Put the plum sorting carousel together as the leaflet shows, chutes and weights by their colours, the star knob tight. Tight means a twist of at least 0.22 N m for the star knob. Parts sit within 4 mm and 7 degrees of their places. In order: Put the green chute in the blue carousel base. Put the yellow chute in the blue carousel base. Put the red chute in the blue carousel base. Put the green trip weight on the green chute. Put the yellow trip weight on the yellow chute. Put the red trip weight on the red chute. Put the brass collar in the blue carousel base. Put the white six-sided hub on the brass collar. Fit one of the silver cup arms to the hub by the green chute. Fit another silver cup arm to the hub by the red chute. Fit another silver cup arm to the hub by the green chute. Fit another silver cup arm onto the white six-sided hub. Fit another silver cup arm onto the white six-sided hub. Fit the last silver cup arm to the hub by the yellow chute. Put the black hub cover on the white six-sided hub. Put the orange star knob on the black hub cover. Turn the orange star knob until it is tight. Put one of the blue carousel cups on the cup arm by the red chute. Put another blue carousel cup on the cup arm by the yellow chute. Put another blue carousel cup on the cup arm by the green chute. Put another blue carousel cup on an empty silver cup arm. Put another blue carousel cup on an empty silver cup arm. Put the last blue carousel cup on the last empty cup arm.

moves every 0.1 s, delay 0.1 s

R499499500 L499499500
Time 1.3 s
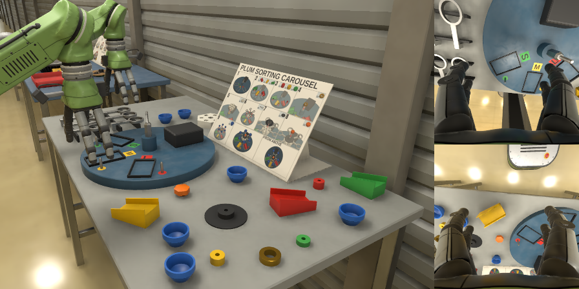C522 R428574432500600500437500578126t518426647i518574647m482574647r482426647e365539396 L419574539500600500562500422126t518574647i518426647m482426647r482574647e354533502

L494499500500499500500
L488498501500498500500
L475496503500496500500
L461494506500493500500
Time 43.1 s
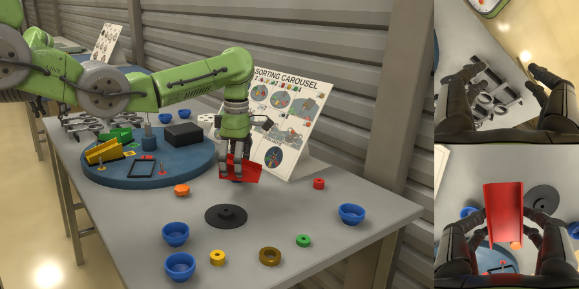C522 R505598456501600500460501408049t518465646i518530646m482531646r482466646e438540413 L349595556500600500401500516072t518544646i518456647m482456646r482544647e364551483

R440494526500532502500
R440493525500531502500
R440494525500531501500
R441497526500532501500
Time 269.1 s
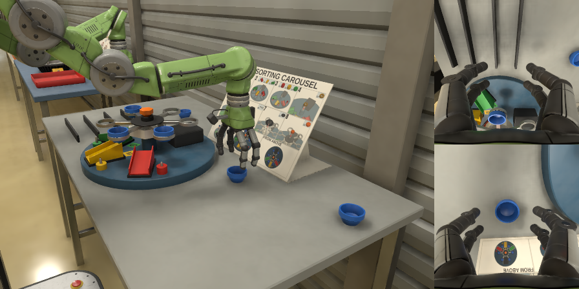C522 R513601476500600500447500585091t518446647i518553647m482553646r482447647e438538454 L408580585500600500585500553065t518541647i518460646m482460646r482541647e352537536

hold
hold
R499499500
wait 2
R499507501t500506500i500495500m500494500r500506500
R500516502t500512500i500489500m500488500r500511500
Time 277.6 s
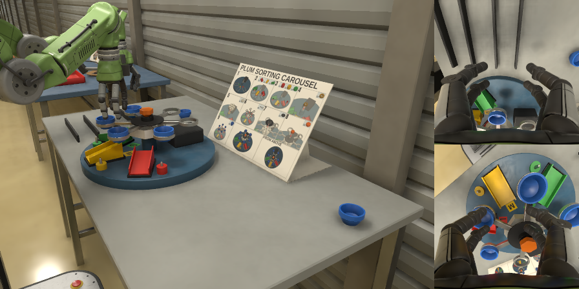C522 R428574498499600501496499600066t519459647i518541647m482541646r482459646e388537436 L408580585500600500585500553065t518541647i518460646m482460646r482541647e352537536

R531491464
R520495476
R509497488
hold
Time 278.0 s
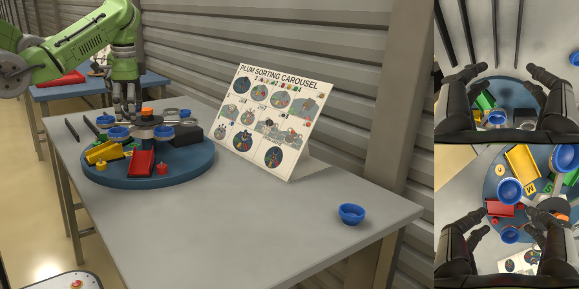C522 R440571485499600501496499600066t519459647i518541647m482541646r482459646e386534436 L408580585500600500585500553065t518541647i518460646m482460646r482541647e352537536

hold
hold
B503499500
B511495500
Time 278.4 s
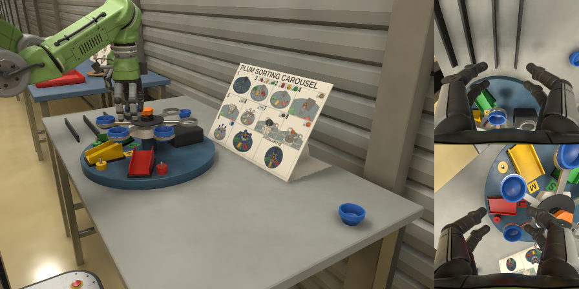C522 R440571484500600500496500600066t519459647i518541647m482541646r482459646e386534436 L408580585500600500585500553065t518541647i518460646m482460646r482541647e352537536

B522488501
B534482501
B544478501
B551475500
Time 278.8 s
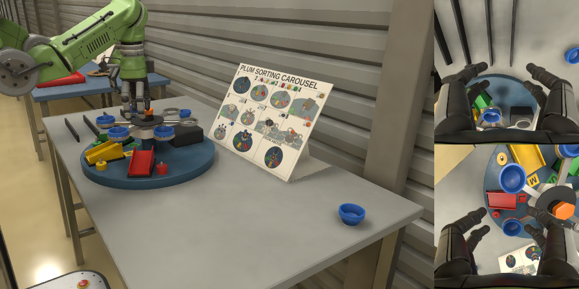C522 R450570485501600500496500600066t519459647i518541647m482541646r482459646e400534437 L418579586501600500585499553065t518541647i518460646m482460646r482541647e366537537

B554472501
B555472501
B553473501
B548476501
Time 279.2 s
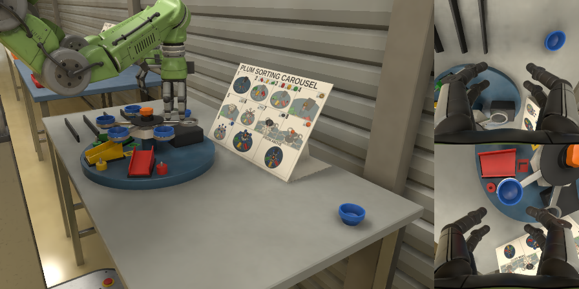C522 R477571488500600500496500600066t519459647i518541647m482541646r482459646e425534439 L444580589500600500584500554065t518541647i518460646m482460646r482541647e391537540

B539479501
B530484501
B518491500
hold
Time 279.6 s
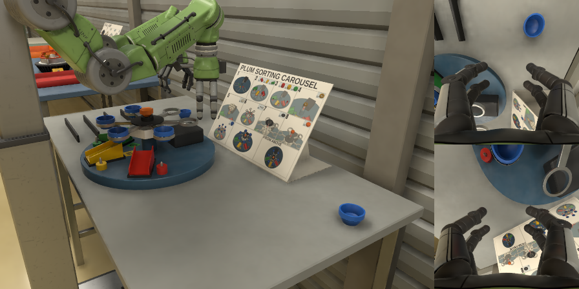C522 R494571490499600500496500600066t519459647i518541647m482541646r482459646e440534440 L462580591500600500584500554065t518541647i518460646m482460646r482541647e405537541

hold
hold
hold
hold
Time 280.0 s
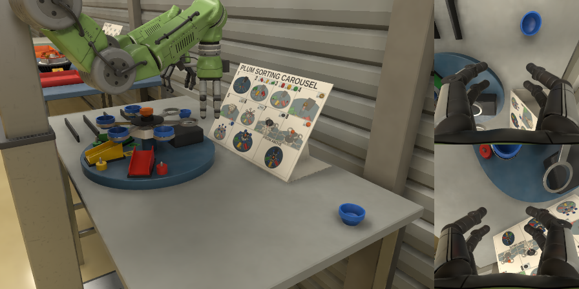C522 R493571490500600500496500600066t519459647i518541647m482541646r482459646e440534441 L460579591501600500584499554065t518541647i518460646m482460646r482541647e405537541

hold
hold
hold
hold
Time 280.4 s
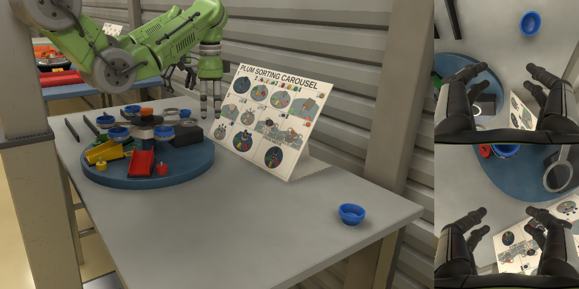C522 R494571490500600500496500600066t519459647i518541647m482541646r482459646e440534441 L462580591500600500584500554065t518541647i518460646m482460646r482541647e406537541

L498502503500494500500t500501500i500499500m500498500r500501500
L499506509500486500500t500506500i500493500m500493500r500506500
L500512517500474500500t500512500i500487500m500487500r500512500
L501517524500463500500t500511500i500488500r500512500
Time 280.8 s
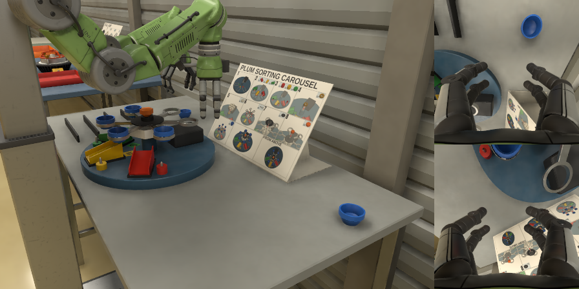C522 R494571490500600500496500600066t519459647i518541647m482541646r482459646e440534441 L461582593500600500576500565072t518544647i518456647m482456646r482544647e407539543

L501521528500455500500m500492500
L500522530501452500500
L499523531501450499500t500501500
L499522530501450499500
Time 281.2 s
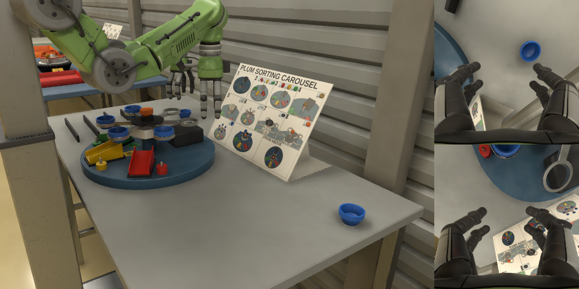C522 R494571490500600500496500600066t519459647i518541647m482541646r482459646e440534441 L462591605500600499522501598091t518553647i518447647m482446646r482554647e411543551

L500521529501452500500
L500519526501457500500
L500514520501468499500
L500509512501479499500
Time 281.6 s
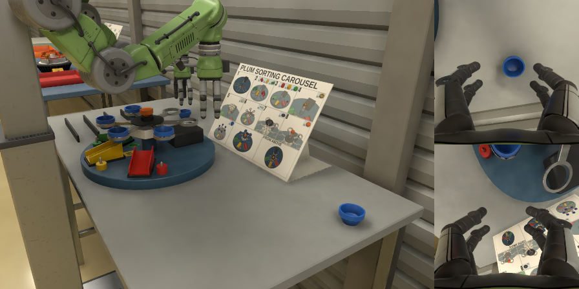C522 R494571490500600500496500600066t519459647i518541647m482541646r482459646e440534441 L462600617500600499458501591091t518554647i518446646m482446646r482554647e415543558

L499503505501490500500
hold
hold
hold
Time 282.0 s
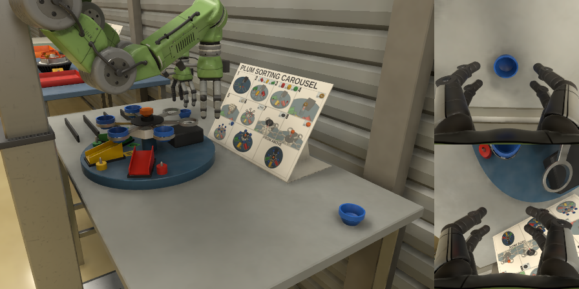C522 R494571490500600500496500600066t519459647i518541647m482541646r482459646e440534441 L462601620500600500447500585091t518554647i518446646m482446646r482554647e415543559

hold
L500500499
hold
L500504499t500494500i500506500m500506500r500495500
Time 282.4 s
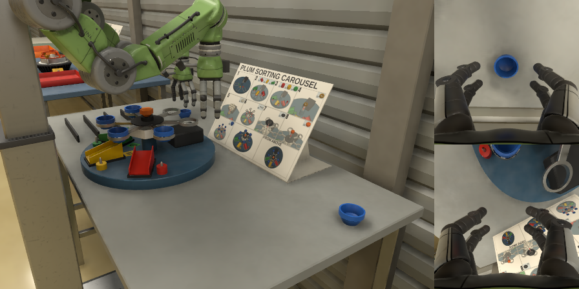C522 R494571490500600500496500600066t519459647i518541647m482541646r482459646e440534441 L462601619500600500447500585091t518554647i518446646m482446646r482554647e415544558

L501511499t500488500i500512500m500512500r500489500
L502519499t500488500i500512500m500513500r500488500
L501523499i500512500m500513500r500488500
L500521499t500496500i500512500m500512500r500488500
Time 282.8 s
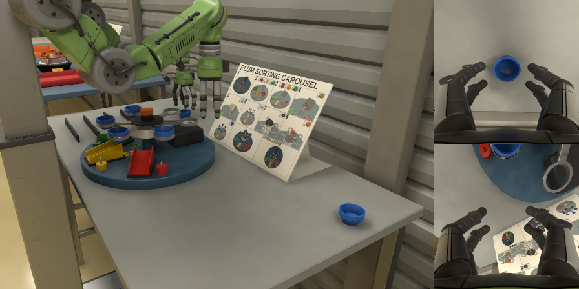C522 R494571490500600500496500600066t519459647i518541647m482541646r482459646e440534441 L463608619500600500447500585067t518542647i518459646m482459646r482542647e415544559

L499514500t500497500i500512500m500512500r500488500
L499506499t500495500i500511500m500511500r500488500
L499502499t500490500i500505500m500505500r500495500
Lt500488500i500504500m500504500r500495500
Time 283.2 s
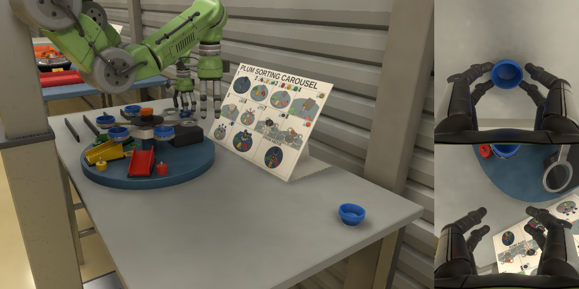C522 R494571490500600500496500600066t519459647i518541647m482541646r482459646e440534441 L463613620500600500447500585049t518536647i518471647m482471646r482530647e415545559

Lt500499499i500504499m500504499r500495499
L499497499t500498498i500511497m500511497r500489497
L499493499t500494498i500518495m500517495r500484495
L500486499t500492498i500516496m500514496
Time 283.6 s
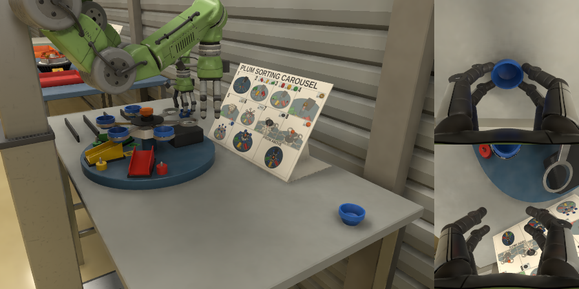C522 R494571490500600500496500600066t519459647i518541647m482541646r482459646e440534441 L463611619500600500447500585044t518533646i518473646m482474645r482529646e415545559

L500478499i500514496m500512497
L500475500r500484496
L499478499
L499485499
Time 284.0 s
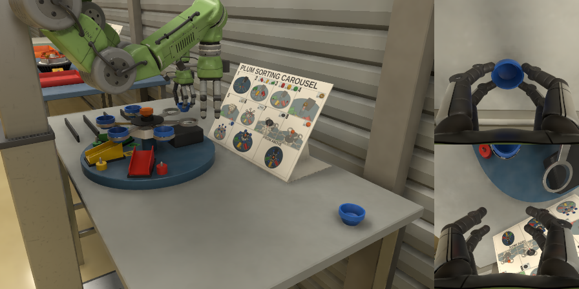C522 R494571490500600500496500600066t519459647i518541647m482541646r482459646e440534441 L463603619500600500447500585043t519532646i518473646m482475645r482529646e415544558

hold
hold
hold
L501496491500498500500
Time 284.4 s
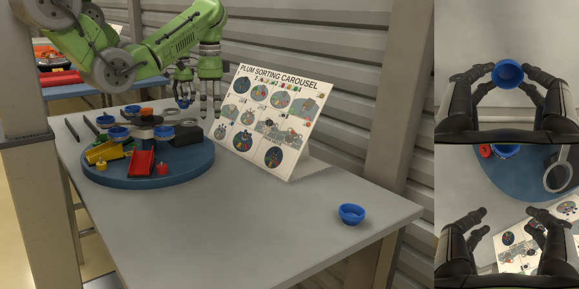C522 R494571490500600500496500600066t519459647i518541647m482541646r482459646e440534441 L463601619500600500447500585043t519532646i518473646m482475645r482529646e415543559

L503491480500496500500
L506484463500492500500
L508479449500490500500
L507475439500488500500
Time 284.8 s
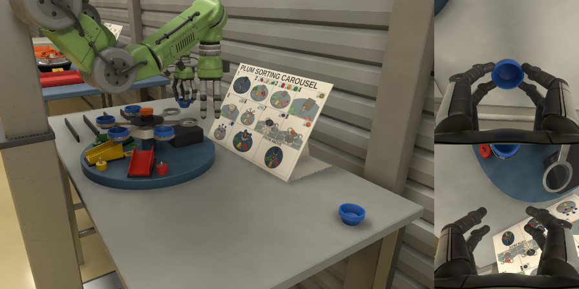C522 R494571490500600500496500600066t519459647i518541647m482541646r482459646e440534441 L465596606500600501439500579043t519532646i518473646m482475645r482529646e413546550

L505474435499487500500
L502474433499487500500
L498474433499487500500
L494474434499487500500
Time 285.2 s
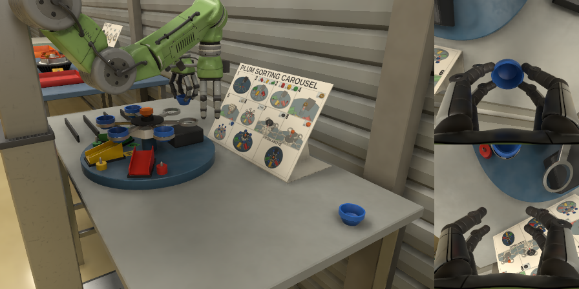C522 R494571490500600500496500600066t519459647i518541647m482541646r482459646e440534441 L466585579501600502426500567043t519532646i518473646m482475645r482529646e405546537

L490476434498487500500
L487484436498487501500
L484493440498488501500
L486499454499490501500
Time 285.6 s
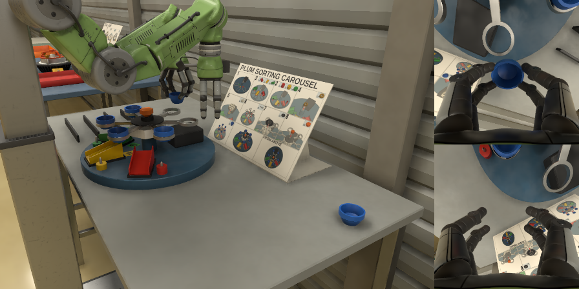C522 R494571490500600500496500600066t519459647i518541647m482541646r482459646e440534441 L461578553501600501415500552043t519532646i518473646m482475645r482529646e394544529

L490500470499494500500
L495501486498497500500
hold
hold
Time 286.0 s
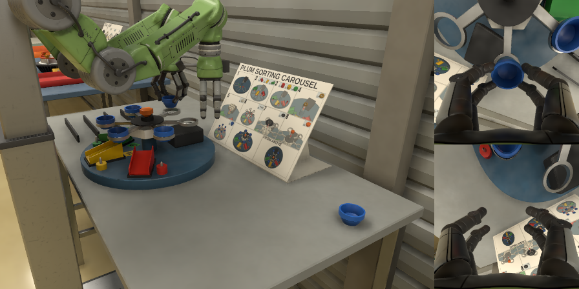C522 R494571490500600500496500600066t519459647i518541647m482541646r482459646e440534441 L459578546501600500412500547043t519532646i518473646m482475645r482529646e389544528

hold
L499499499
hold
hold
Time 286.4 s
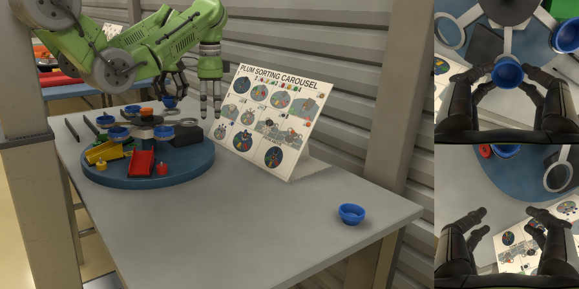C522 R494571490500600500496500600066t519459647i518541647m482541646r482459646e440534441 L459578546500600500412500547043t519532646i518473646m482475645r482529646e389543528

hold
L499504500
L500509500
L500514500
L500516499
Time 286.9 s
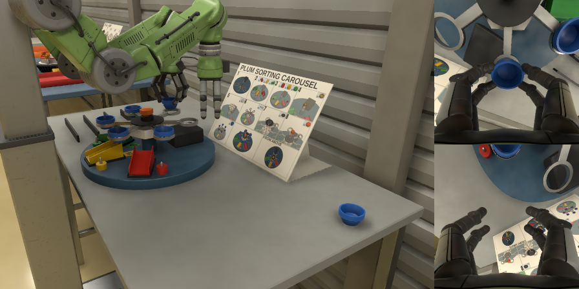C522 R494571490500600500496500600066t519459647i518541647m482541646r482459646e440534441 L459580546500600500412500547043t519532646i518473646m482475645r482529646e389546528

L499514499
L499510499
L499506500
hold
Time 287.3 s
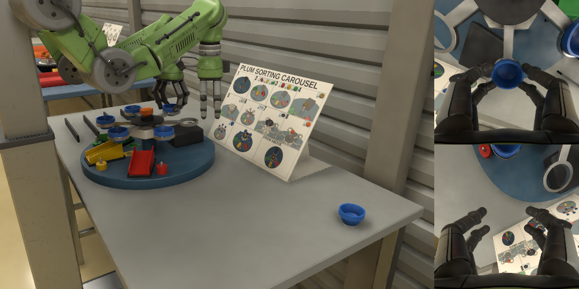C522 R494571490500600500496500600066t519459647i518541647m482541646r482459646e440534441 L459586545500600500412501547043t519532646i518473646m482475645r482529646e389549527

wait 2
Lt500495499i500510498m500508498r500487497
L499500499t500498499i500504499m500503499r500496499
Lt500501500i500499500m500499500r500501500
Lt500501500i500499500m500499500r500501500
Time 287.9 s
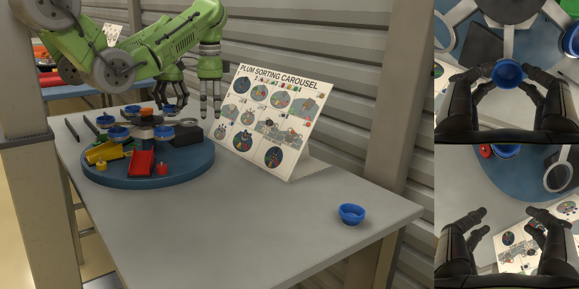C522 R494571490500600500496500600066t519459647i518541647m482541646r482459646e440534441 L459586545501600500412501547045t519533646i518472646m482474645r482530646e389549527

L499500500t500502500i500498500m500498500r500502500
Lt500502500i500498500m500497500r500502500
Lt500506500i500492500m500492500r500508500
Lt500508501i500488501m500484501r500510500
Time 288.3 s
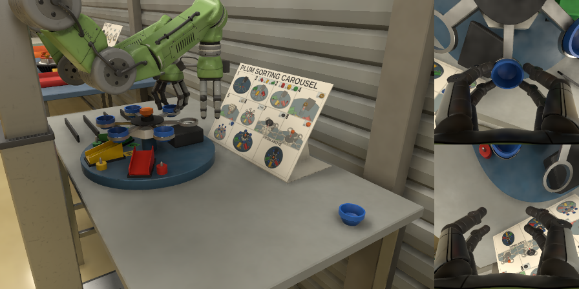C522 R494571490500600500496500600066t519459647i518541647m482541646r482459646e440534441 L459586545500600500412501547051t519536646i518469646m482471645r482533646e389549527

Lt500505501i500490501m500488501
hold
R501500500t500497500i500503500m500503500r500497500
R507500503t500492500i500508500m500508500r500491500
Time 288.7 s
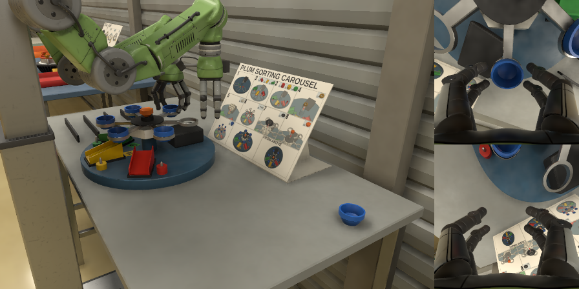C522 R494571490500600500496500600067t519458647i518541647m482541646r482459646e440534441 L459586546500600500412501547065t519541647i518460647m482459646r482541646e389549527

R515501507t500488500i500513500m500513500r500487500 L499497500
R531502511 L500491501
R546503513m500506500 L501486503
R557504507 L505485513
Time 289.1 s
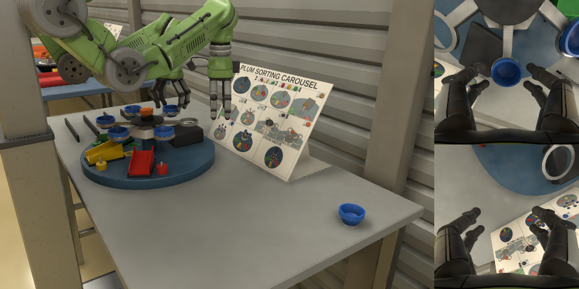C522 R506572494499600500496500600090t519447647i518553647m482553647r482447646e449534449 L459583546501600500412501547066t519541647i518459647m482459646r482541646e389547528

R562504498 L508487526
R563504488 L513492541
R561503479 L516497551501500500500
R557504469 L517500553
